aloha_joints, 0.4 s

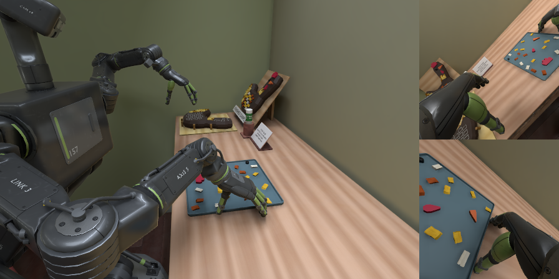R joints 77 24 -86 95 46 -71 64, 544 -23 17, -1 0 -100, 98 22 -1, 96, tips 15 -12 123, 21 106 124, 4 106 125, -13 107 122, -28 104 102. L joints 62 122 -38 136 105 -63 25, 288 386 222, 0 0 -100, -100 0 0, 96, tips 15 12 123, 21 -106 124, 4 -106 125, -13 -107 122, -28 -104 102. Torso joints 345. Base. Camera 538 -524 461, -13 90 -41, 99 13 -4
[1.074, 2.126, -0.666, 2.370, 1.827, -1.105, 0.443, 1.00, 0.015, 0.012, 0.123, 0.021, -0.106, 0.124, 0.004, -0.106, 0.125, -0.013, -0.107, 0.122, -0.028, -0.104, 0.102, 1.349, 0.422, -1.502, 1.660, 0.805, -1.245, 1.108, 1.00, 0.015, -0.012, 0.123, 0.021, 0.106, 0.124, 0.004, 0.106, 0.125, -0.013, 0.107, 0.122, -0.028, 0.104, 0.102, 0.345, 0.000, 0.000, 0.000]

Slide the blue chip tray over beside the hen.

[1.073, 2.125, -0.662, 2.371, 1.828, -1.107, 0.445, 1.00, 0.015, 0.012, 0.123, 0.021, -0.106, 0.124, 0.004, -0.106, 0.125, -0.013, -0.107, 0.122, -0.028, -0.104, 0.102, 1.344, 0.198, -1.517, 1.613, 0.746, -1.370, 1.261, 1.00, 0.015, -0.012, 0.123, 0.021, 0.106, 0.124, 0.004, 0.106, 0.125, -0.013, 0.107, 0.122, -0.028, 0.104, 0.102, 0.344, 0.000, 0.000, 0.000]
